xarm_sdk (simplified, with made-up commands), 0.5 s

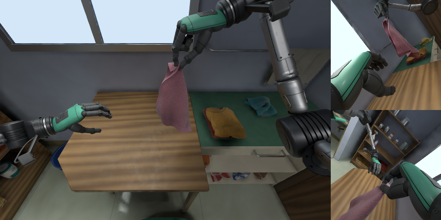R 452 -38 1216, -2 36 -93, -14 92 36, 0, tips 18 40 123, 17 54 124, 7 45 63, -10 43 56, -22 42 51. L 419 229 1002, 36 -61 -71, -36 61 -70, 60, tips 15 -9 125, 21 -84 125, 4 -85 125, -12 -85 122, -27 -87 109. Base. Head 0 41. Camera 109 0 1376, 71 0 -70, 0 -100 0
right.set_servo_cartesian([451.6, -38.5, 1216.0, 159.2, 1.5, -172.2])
right.set_gripper_position(0)
right.move_thumb(17.6, 40.3, 123.3)
right.move_index(16.5, 54.4, 124.0)
right.move_middle(6.9, 44.5, 63.1)
right.move_ring(-9.9, 42.6, 55.8)
right.move_little(-21.5, 41.6, 50.8)
left.set_servo_cartesian([419.3, 229.3, 1001.7, -135.2, -0.1, -149.2])
left.set_gripper_position(531)
left.move_thumb(14.9, -9.4, 124.5)
left.move_index(20.8, -84.3, 125.3)
left.move_middle(4.1, -84.6, 125.3)
left.move_ring(-12.2, -84.5, 121.6)
left.move_little(-27.4, -86.9, 109.0)
base.move(0.0, 0.0, 0.0)
head.move(0.0, 41.4)

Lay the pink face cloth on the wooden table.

right.set_servo_cartesian([444.5, -34.9, 1207.7, 162.8, 0.9, -155.6])
right.move_thumb(19.6, 72.2, 106.3)
right.move_index(22.9, 25.4, 107.7)
right.move_middle(6.9, 44.6, 63.1)
right.move_ring(-10.1, 42.8, 55.4)
right.move_little(-21.1, 41.6, 50.8)
left.set_servo_cartesian([419.2, 229.3, 1001.8, -135.2, -0.1, -149.2])
left.set_gripper_position(534)
left.move_thumb(14.7, -9.8, 124.3)
left.move_index(20.8, -84.6, 125.9)
left.move_middle(4.1, -84.8, 125.3)
left.move_ring(-12.2, -84.7, 121.6)
left.move_little(-27.4, -87.0, 108.9)
base.move(0.0, -0.1, 0.0)
